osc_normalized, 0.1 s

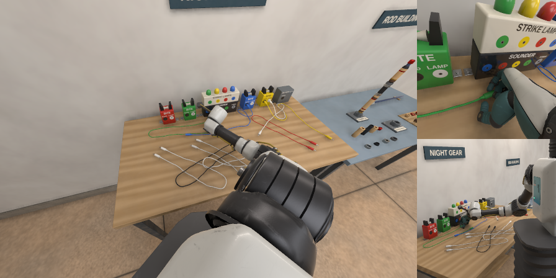R 464 -597 -3, 37 11 -92, 30 -95 0, 14, tips 17 27 106, 17 67 108, 6 43 74, -10 40 66, -21 39 60. Base. Head -51 49. Camera 49 -66 627, 40 -51 -76, -78 -62 1

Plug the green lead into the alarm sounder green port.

[-0.013, 0.003, -0.002, -0.002, -0.001, 0.117, 1.00, 0.001, 0.020, -0.006, 0.004, -0.019, -0.007, 0.000, 0.000, -0.008, 0.000, 0.000, 0.000, 0.000, 0.000, 0.000, 0.000, 0.000, 0.000, 0.000, 0.000]
